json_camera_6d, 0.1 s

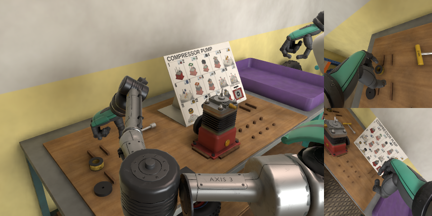R 497 -184 1003, -1 89 46, -88 -23 43, 6, tips 17 32 106, 18 62 108, 6 44 74, -10 40 66, -21 39 59. L -164 97 840, 2 86 50, 95 14 -29, 41, tips 15 -8 124, 16 -85 125, 6 -44 75, -10 -40 67, -21 -39 60. Base. Camera 578, 1 -89 -46
{"right": {"position": [0.497, -0.184, 1.003], "rotation": [-0.483, 0.394, -0.782, -0.875, -0.230, 0.425], "gripper": 0.006, "thumb": [0.017, 0.032, 0.106], "index": [0.018, 0.062, 0.108], "middle": [0.006, 0.044, 0.074], "ring": [-0.010, 0.040, 0.066], "little": [-0.021, 0.039, 0.059]}, "left": {"position": [-0.164, 0.097, 0.840], "rotation": [0.321, -0.481, 0.816, 0.947, 0.142, -0.288], "gripper": 0.041, "thumb": [0.015, -0.008, 0.124], "index": [0.016, -0.085, 0.125], "middle": [0.006, -0.044, 0.075], "ring": [-0.010, -0.040, 0.067], "little": [-0.021, -0.039, 0.060]}, "base": [0.000, 0.000, 0.000]}

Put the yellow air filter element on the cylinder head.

{"right": {"position": [0.497, -0.183, 1.003], "rotation": [-0.483, 0.394, -0.782, -0.876, -0.230, 0.425], "gripper": 0.006, "thumb": [0.018, 0.032, 0.107], "index": [0.018, 0.061, 0.108], "middle": [0.006, 0.044, 0.074], "ring": [-0.010, 0.040, 0.066], "little": [-0.021, 0.039, 0.059]}, "left": {"position": [-0.204, 0.120, 0.837], "rotation": [0.213, -0.449, 0.868, 0.977, 0.103, -0.187], "gripper": 0.041, "thumb": [0.015, -0.008, 0.124], "index": [0.016, -0.085, 0.125], "middle": [0.006, -0.044, 0.075], "ring": [-0.010, -0.040, 0.067], "little": [-0.022, -0.039, 0.060]}, "base": [0.000, 0.000, 0.000]}
